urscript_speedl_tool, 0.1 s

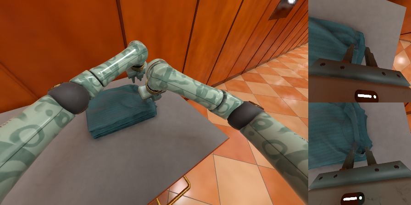R -25 339 373, -20 86 47, 88 -4 47, 32. L -103 339 529, -17 89 42, 88 -6 47, 32. Base. Head 0 45. Camera 1218, 0 71 71, 100 0 0

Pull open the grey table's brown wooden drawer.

speedl(in_tool([0.008, -0.029, -0.069, -0.04, -0.23, 0.00]), a=5) # right
rq_move(180) # right
speedl(in_tool([0.030, -0.039, -0.057, -0.04, -0.24, -0.04]), a=5) # left
rq_move(180) # left
set_base([0.000, 0.000, 0.00])
set_head([0.00, 0.00])
